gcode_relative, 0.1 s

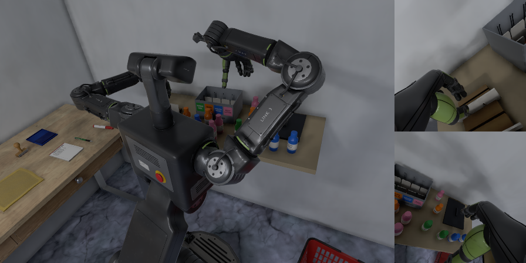R 360 -21 363, 0 0 -100, 100 0 0, 96, tips 15 -12 123, 21 106 124, 4 106 125, -13 107 122, -28 104 102. L 399 467 116, 4 1 -100, -97 -24 -4, 15, tips 15 -32 124, 23 -61 126, 7 -61 126, -10 -40 66, -21 -39 59. Base. Camera -358 -537 797, 55 58 -60, 66 -74 -10

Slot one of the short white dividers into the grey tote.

T2 G91 G1 X-0.1 Y0.0 Z-1.7 A0.0 B0.0 C0.0 S14.8
